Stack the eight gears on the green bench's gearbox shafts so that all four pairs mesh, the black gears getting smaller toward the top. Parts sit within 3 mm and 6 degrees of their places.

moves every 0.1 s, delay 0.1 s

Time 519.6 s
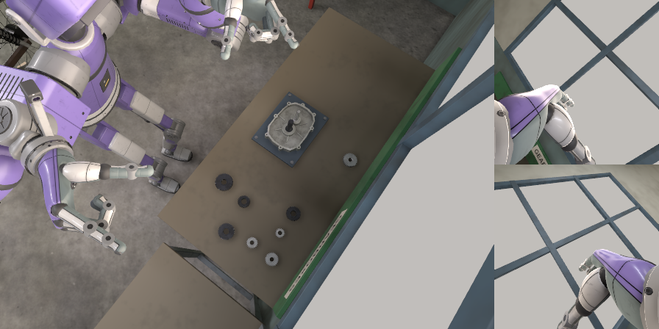C575 R461609264598515484492459409072t515488623i515606624m506543574r490540566e357640258 L503623335518509402402500481072t515512623i515394624m506457574r490460566e482691395

hold
hold
hold
R500499500 B500501498
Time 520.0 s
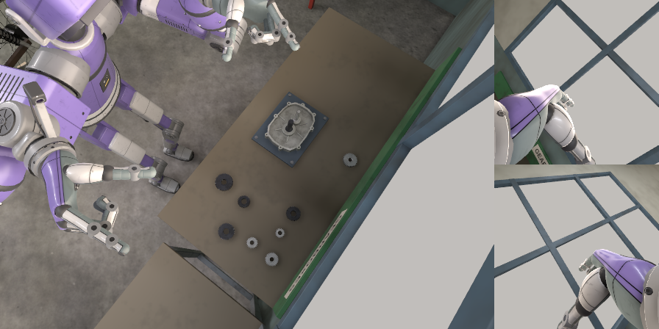C575 R461609264598515484492459409072t515488623i515606624m506543574r490540566e357640258 L503624335519509402402500481072t515512623i515394624m506457574r490460566e482692394

B501504492
B502509481
B503515470
B504520459
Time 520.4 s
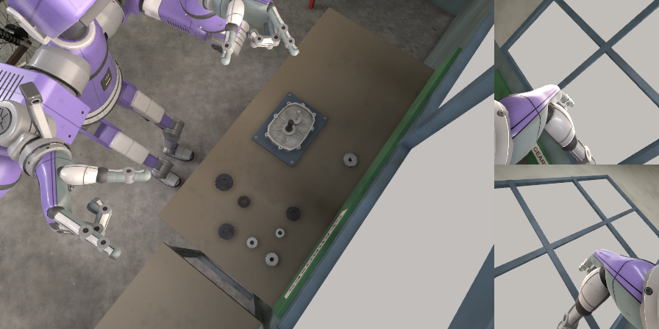C575 R457609262597515479487459410072t515488623i515606624m506543574r490540566e353640263 L502624331513509401401500486072t515512623i515394624m506457574r490460566e484692392

B506524450
B507528443
B507531437
B508533432
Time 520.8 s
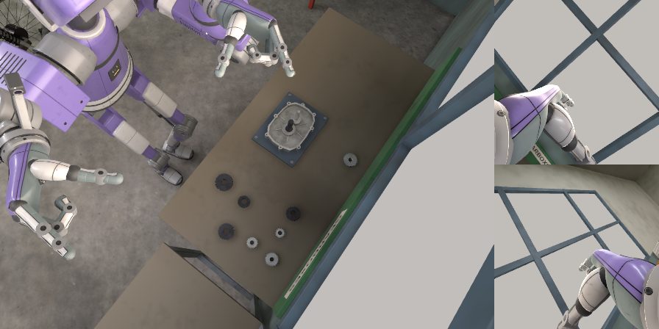C575 R444609262592515463472459413072t515488623i515606624m506543574r490540566e341640279 L500624321497509400400500503072t515512623i515394624m506457574r490460566e492692384

B509534428
B509535427
B509535428
B509535428
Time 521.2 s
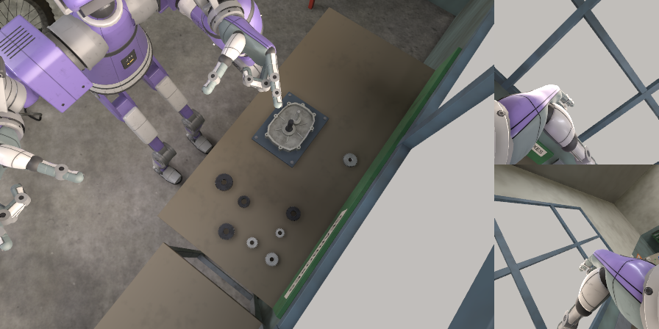C575 R426609264581515444453459422072t515488623i515606624m506543574r490540566e330640304 L494624310474509404403500526072t515512623i515394624m506457574r490460566e501692373

B508532433
B508530437
B506526446
B505521455
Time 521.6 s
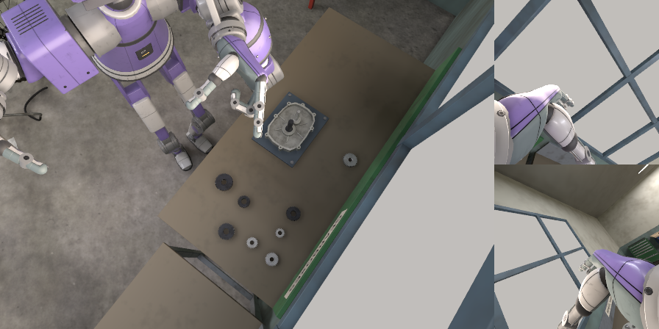C575 R412609269569515429439459432072t515488623i515606624m506543574r490540566e325640327 L488624301457509410410500544072t515512623i515394624m506457574r490460566e506692361

L499500500 B504517465
B503512474
B501507486
hold
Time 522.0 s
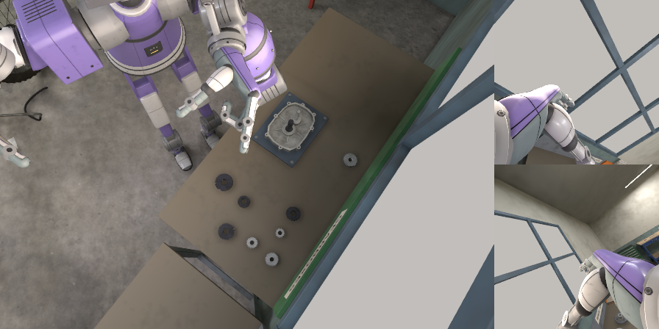C575 R407609272563515424434459437072t515488623i515606624m506543574r490540566e324640336 L484624298449509414414500551072t515512623i515394624m506457574r490460566e507692356

hold
hold
hold
hold
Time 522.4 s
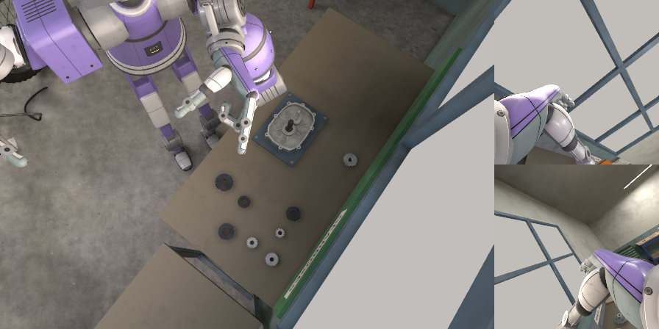C575 R406609272563515424434459437072t515488623i515606624m506543574r490540566e324640336 L484624298449509414414500551072t515512623i515394624m506457574r490460566e507692356

hold
hold
hold
R499502499501500500500
R498508495503500502500
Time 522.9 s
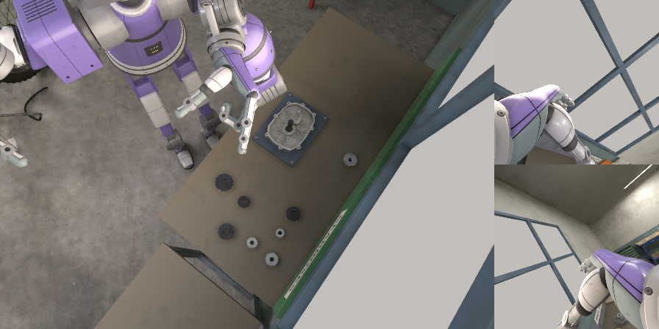C575 R406609272563515424434459437072t515488623i515606624m506543574r490540566e324640336 L484624298449509414414500551072t515512623i515394624m506457574r490460566e507692356

R495518489507499504500
R492530484510497506500
R492542481514495508500
R495552480517492510500e493531492
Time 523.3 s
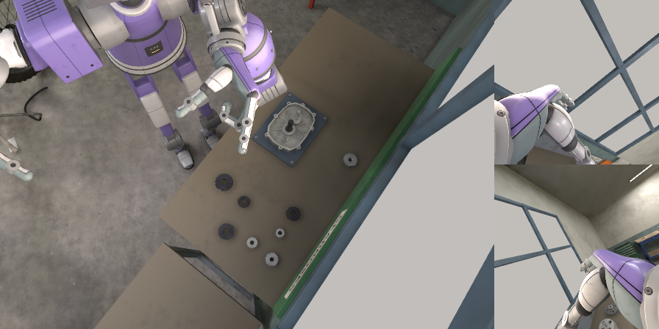C575 R404622266564532430440463429072t515488623i515606624m506543574r490540566e322649333 L484624298449509414414500551072t515512623i515394624m506457574r490460566e507692356

R501561481518488511500e495537490
R508566486518483511500e498542488
R517570492518478511500
R526574497517473510500
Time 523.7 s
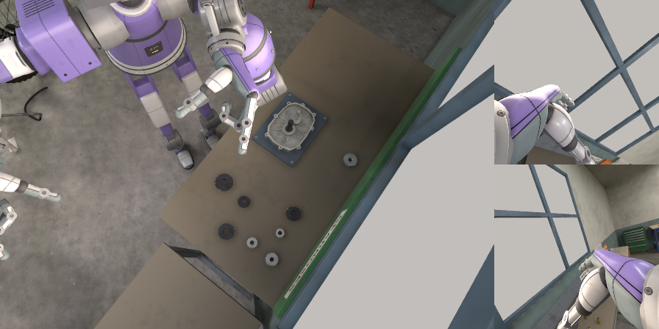C575 R406648261569556454461475411072t515488623i515606624m506543574r490540566e320662330 L484624298449509414414500551072t515512623i515394624m506457574r490460566e507692356

R531580497517471508500e513555482
R534582498515471505500e520558482
R542583504513470504500e527558482
R548577513510470503500e532552484
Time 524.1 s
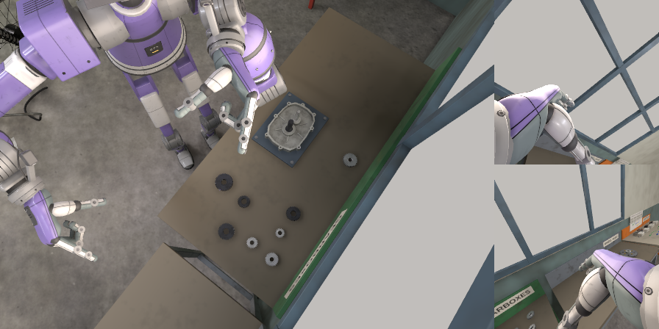C575 R423688263572569507511498401072t515488623i515606624m506543574r490540566e329692321 L484624298450509414414500551072t515512623i515394624m506457574r490460566e507692356

R554568522508468501500e536546485
R557557530505469499500e538539487
R558549535502470498500e540534489
R554539537500472496500e538527491
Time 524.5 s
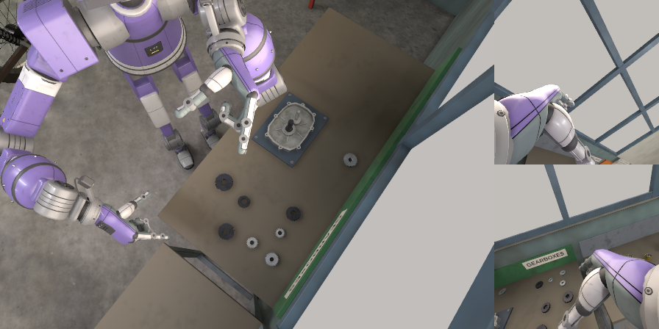C575 R447715277560567544555506417072t515488623i515606624m506543574r490540566e346710315 L484624298450509414414500551072t515512623i515394624m506457574r490460566e507692356

R547530536499476496500e534521494
R538523532499480496500e529516495
R528515525498485497500e522511497
R518509517499491498500e515507498
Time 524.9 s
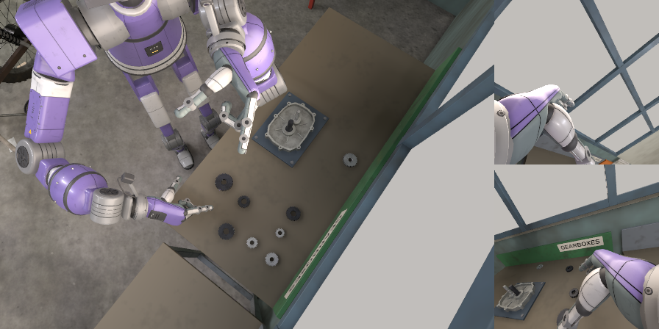C575 R464725292547565561579501438072t515488623i515606624m506543574r490540566e360717313 L484624298450509414414500551072t515512623i515394624m506457574r490460566e507692356

R509504509499495499500e507503499
hold
hold
hold
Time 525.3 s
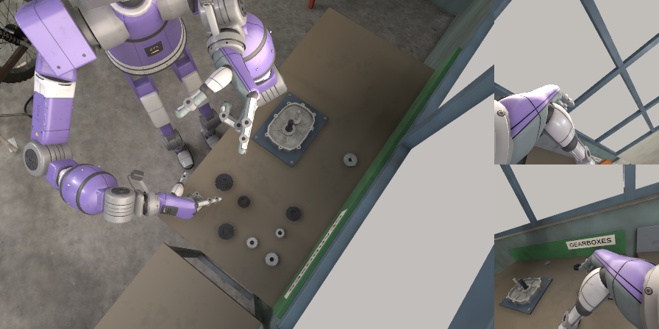C575 R466726295544565562581500442072t515488623i515606624m506543574r490540566e362718313 L484624298449509414414500551072t515512623i515394624m506457574r490460566e507692356

hold
R498506503501504499500t500504501i500496501 L506508502501500499500t500496501i500504501e511504508
R497513508501507499500t500510502i500491502 L513517504503500498500t500490501i500509501e524507518
R496522513500511500500t500511501i500492501 L520527507505501497500t500489501i500511501e533511528
R495528516500514501500t500506500i500494500 L526534508507502496500t500487500i500513500e531518531
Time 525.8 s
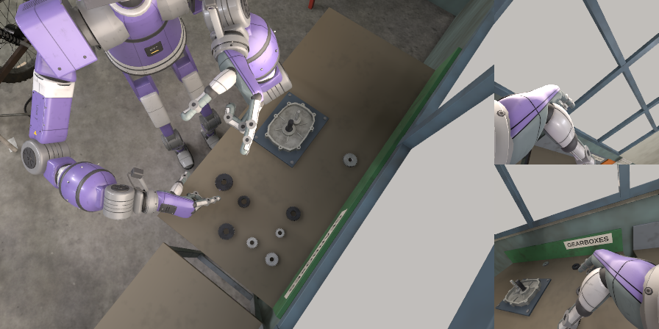C575 R465730297549564559577500436061t515495625i515599625m506543574r490540566e356720317 L488629299450513415414500551061t515505624i515402625m506457574r490460566e516695363

R494532518500516500500t500503500i500495500 L529539509508501495500t500496501i500505501e523524531
R496531516500516499500i500499500 L529539510507501495500t500485501i500515501m500500498r500500498e517525531
R503532512500512500500t500509501i500492501m500500499r500500499 L530540510507501495500t500496500i500503500m500500501r500499500
R510532507500508500500t500501500i500498500m500501500r500501500 L531541509508501495500t500491500i500509500m500500499r500500499
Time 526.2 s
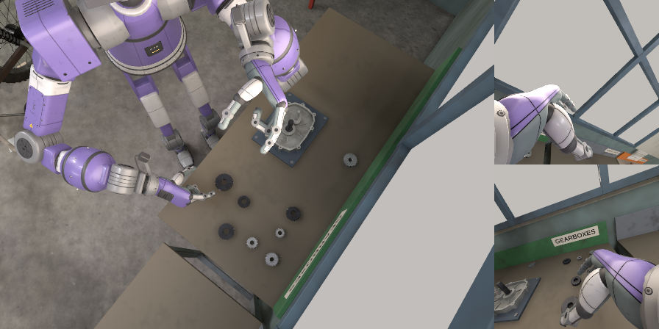C575 R464742303561564547562500421054t515499625i515594625m506543574r490540566e350724325 L498644303449524417415501552046t515495625i515413626m506457574r490460566e523703374

R511524502t500503500i500495500 L531540509508502495500t500505499i500496499m500500501r500500501
R509515499t500511500i500488500m500500498r500500498 L530541509508502495500t500503499
R506508498t499500500i500499500m500499500r500499500 L529540509507501495500
R503505499t500496499i500506499 L530541509508501495500
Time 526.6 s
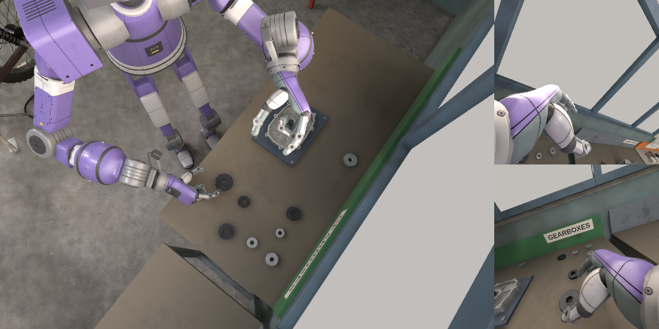C575 R468753304564564543556500417040t515509625i515583626m506544573r490540565e354731330 L513665308450539423416501554043t515493624i515414625m506457574r490460566e528716393

Rr500500501 L530540509508501495500
L530540509507501495500
L528539509507501496500
L525536508507500496500
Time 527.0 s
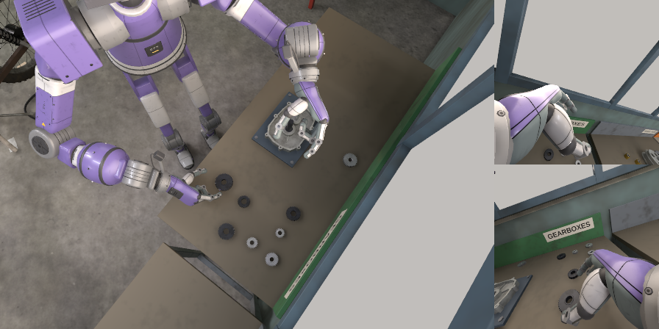C575 R469754304564564543556500417050t515502624i515591625m506543574r490540566e354732331 L526683312452551428417500556043t515493624i515413625m506457574r490460566e529721407

L519526505505500497500
L512517503503500498500
L506508502
L502502501501500499500
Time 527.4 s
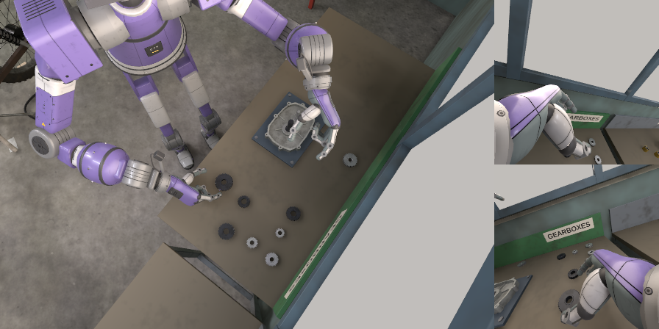C575 R469753304564564543556500417050t515502624i515592625m506543574r490540566e354732331 L534694315454557432417500556043t515493624i515413625m506457574r490460566e528723413

L500500500
hold
R501502500
R504509501
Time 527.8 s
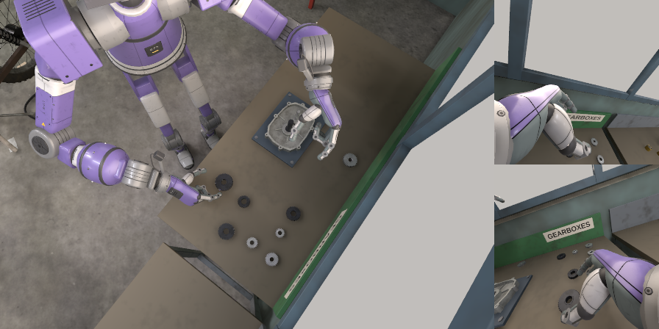C575 R468753304564564543556500417050t515502624i515592625m506543574r490540566e354732331 L534694315454558432417500556043t515493624i515413625m506457574r490460566e529722413

R508517502
R512523503
R513524504t500503500i500497500
R511519504t500506501i500493501
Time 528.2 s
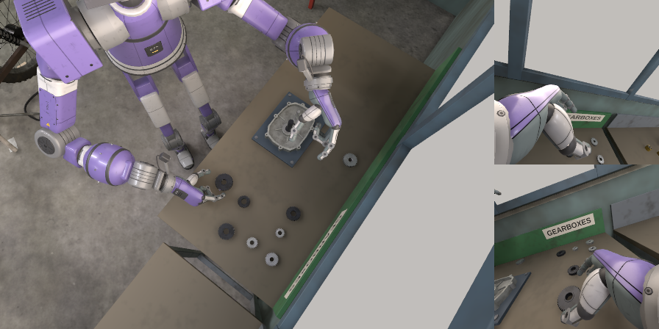C575 R472760305564564543556500417050t515502624i515592625m506543574r490540566e357734332 L534694315454558432417500556043t515493624i515413625m506457574r490460566e529722413

R508513504t500503500i500497500
R507510504
R506508504
R504505503
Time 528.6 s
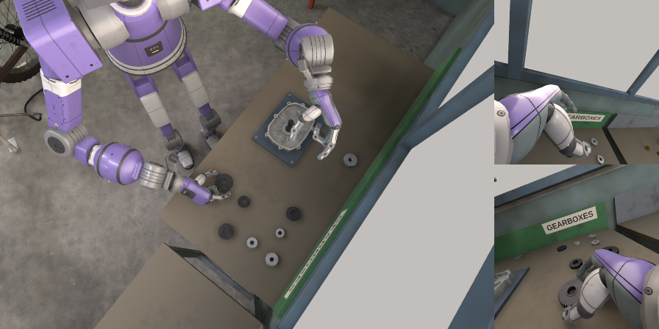C575 R476767307564564543556500417044t516506624i515587625m506543574r490540566e362738335 L534694315454558432417500556043t515493624i515413625m506457574r490460566e529722413

Rt498500500
Rt497500500
Ri499501501
Rt497503500i499496500
Rt498505500i499494500
R500502501i499495500
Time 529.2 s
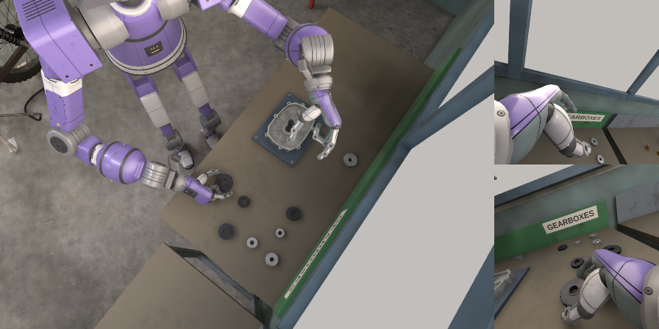C575 R477767307564563543556500417044t517506624i516587625m506543574r490540566e363738335 L534694315454558432417500556043t515493624i515413625m506457574r490460566e529722413

Rt498505500i499494500
Rt498505500i499494500
Rt498505500
Ri499495500
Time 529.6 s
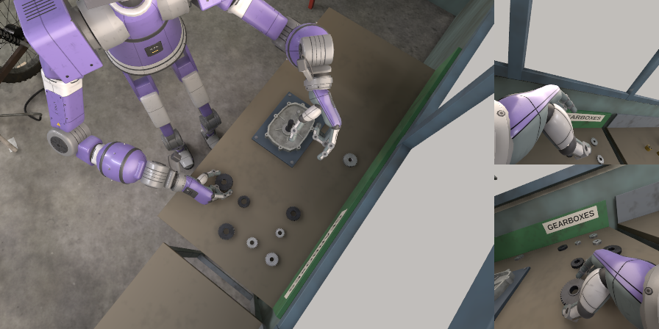C575 R477767307564563543556499417036t517511624i515582625m506543574r490540566e363738335 L534694315454558432417500556043t515493624i515413625m506457574r490460566e529722413

Rt498499500i499495500
hold
Ri500495500
Ri500495500
Ri500499500
R499501500t499507500i500494499r500500499
R499500500t499514499i501488498m500500497r500500497
Rt499519498i501482497
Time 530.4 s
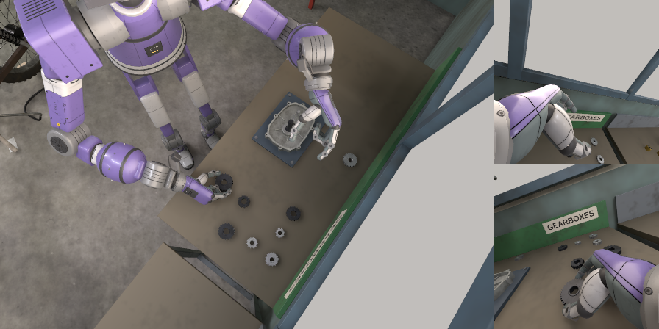C575 R477767307564564543556500417034t517512625i516578625m506543573r490540565e363738335 L534694315454558432417500556043t515493624i515413625m506457574r490460566e529722413

Rm500500497r500500497
Rt500518498i502482497m500500497r500500497
R500499500i502482497m500500497
R500492501m500500497r500500497
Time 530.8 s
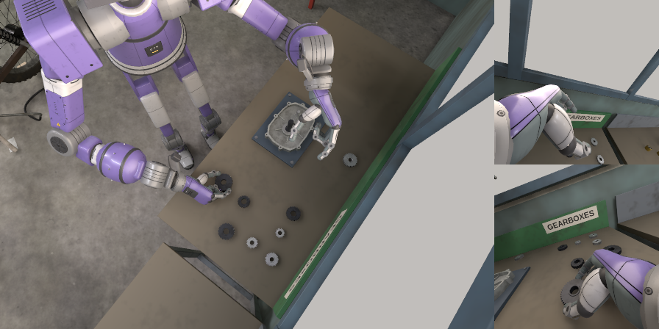C575 R477767307564564543556500417033t516512625i516577625m506543569r490540561e363738335 L534694315454558432417500556043t515493624i515413625m506457574r490460566e529722413

R503484502m500500497
R511479507500499500500m500500497r500501497
R521477513500498500500
R531478520500496500500t502519497m500501498r500501498
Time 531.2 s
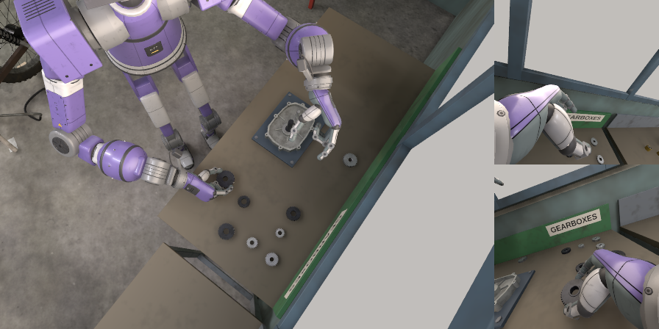C575 R481759310563564544557500418033t515512625i516577625m506543565r490541558e367739334 L534694315454558432417500556043t515493624i515413625m506457574r490460566e529722413

R537481523500495500500
R540483525500495500500
R540483525500496500500i501482497m500501498r500502499
R540483526500496499500
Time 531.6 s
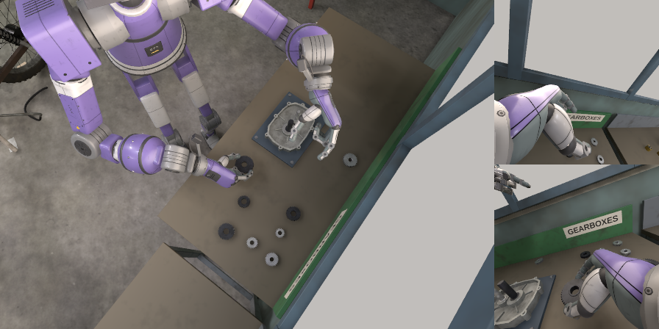C575 R496752320560564548562500422033t515513624i515577625m506544564r490542557e379741334 L534694315454558432417500556043t515493624i515413625m506457574r490460566e529722412

R540483526500495499500e539497498
R539483525500495500500t503518498e537490489
R538484524500496500500e537489491
R537485524500496500500e538491498
